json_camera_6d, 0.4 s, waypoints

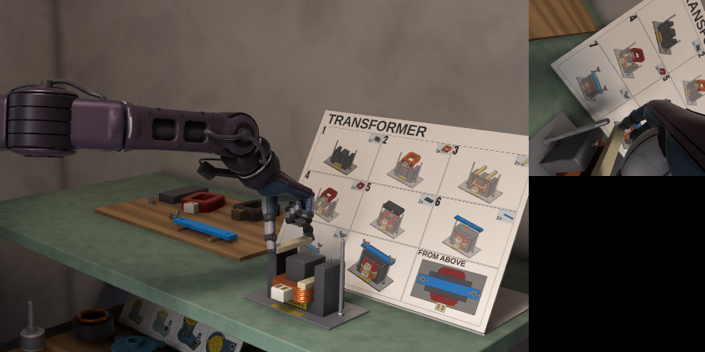R 43 100 1190, 18 98 3, 70 -15 70, 53, tips 13 -5 104, 13 82 105, 5 38 52, -8 36 47, -18 35 43. Base. Camera 454, 1 -98 -22
{"arm": {"position": [0.043, 0.100, 1.190], "rotation": [-0.691, 0.100, 0.716, 0.701, -0.150, 0.697], "gripper": 0.053, "thumb": [0.013, -0.005, 0.104], "index": [0.013, 0.082, 0.105], "middle": [0.005, 0.038, 0.052], "ring": [-0.008, 0.036, 0.047], "little": [-0.018, 0.035, 0.043]}, "base": [0.000, 0.000, 0.000]}

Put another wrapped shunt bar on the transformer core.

{"arm": {"position": [0.042, 0.110, 1.193], "rotation": [-0.684, 0.112, 0.721, 0.706, -0.146, 0.693], "gripper": 0.037, "thumb": [0.013, 0.012, 0.106], "index": [0.013, 0.066, 0.107], "middle": [0.005, 0.038, 0.052], "ring": [-0.008, 0.035, 0.048], "little": [-0.018, 0.035, 0.043]}, "base": [0.000, 0.000, 0.000]}
